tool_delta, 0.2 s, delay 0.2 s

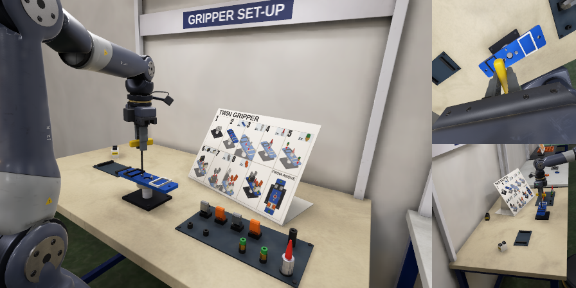R -216 201 693, 0 100 0, 66 0 -75, 15. Base. Camera 373, 1 26 97, 100 -5 0

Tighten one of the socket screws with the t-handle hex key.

R500499500500500600485 B500500500
